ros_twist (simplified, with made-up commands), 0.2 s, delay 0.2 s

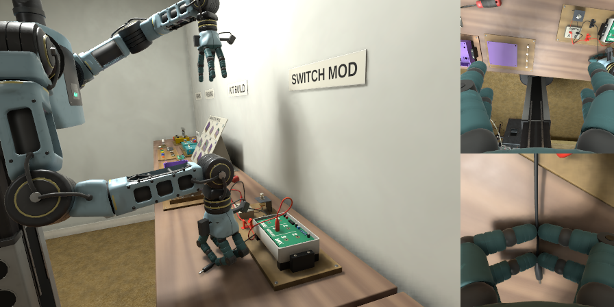R 397 -335 -8, 0 -1 -100, 35 -94 0, 0, tips 19 -8 109, 19 8 109, -19 8 109, -19 -8 109. L 519 -5 436, 0 0 -100, 0 -100 0, 112, tips 19 66 131, 19 -66 131, -19 -66 131, -19 66 131. Base. Camera 235 -852 361, 35 91 -21, 92 -37 -7

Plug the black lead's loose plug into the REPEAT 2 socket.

right_twist: {linear: {x: 0.001, y: 0.003, z: 0.001}, angular: {x: 0.00, y: 0.00, z: 0.00}}
right_gripper: {position: 0.000}
right_thumb: {thumb_x: 0.000, thumb_y: -0.018, thumb_z: 0.001}
right_index: {index_x: 0.000, index_y: 0.017, index_z: 0.001}
right_middle: {middle_x: 0.000, middle_y: -0.013, middle_z: 0.002}
right_ring: {ring_x: 0.000, ring_y: 0.013, ring_z: 0.002}
left_twist: {linear: {x: -0.001, y: 0.002, z: 0.000}, angular: {x: 0.00, y: 0.00, z: 0.00}}
left_gripper: {position: 0.112}
left_thumb: {thumb_x: 0.000, thumb_y: 0.000, thumb_z: 0.000}
left_index: {index_x: 0.000, index_y: 0.000, index_z: 0.000}
left_middle: {middle_x: 0.000, middle_y: 0.000, middle_z: 0.000}
left_ring: {ring_x: 0.000, ring_y: 0.000, ring_z: 0.000}
cmd_vel: {linear: {x: 0.000, y: 0.000}, angular: {z: 0.00}}
